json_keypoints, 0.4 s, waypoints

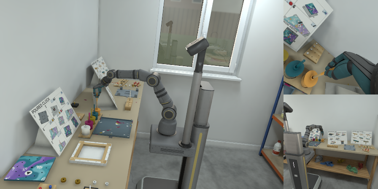R 609 -94 991, 0 0 -100, 99 -16 0, 0, tips 13 33 105, 18 45 105, 3 44 106. Base. Camera 225 1513 1625, 3 -94 -34, -99 -6 9
{"arm": {"points": [608.9, -93.6, 1110.7, 599.3, -92.5, 990.7, 619.1, -95.7, 990.8], "thumb": [13.4, 33.3, 104.7], "index": [18.3, 45.0, 105.2], "middle": [2.7, 43.7, 106.1]}, "base": [0.0, 0.0, 0.000]}

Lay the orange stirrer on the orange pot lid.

{"arm": {"points": [609.3, -93.6, 1089.2, 599.4, -91.9, 969.2, 619.3, -95.3, 969.2], "thumb": [13.0, 36.2, 103.1], "index": [17.9, 43.1, 104.5], "middle": [3.1, 41.9, 105.1]}, "base": [0.0, -0.2, 0.000]}
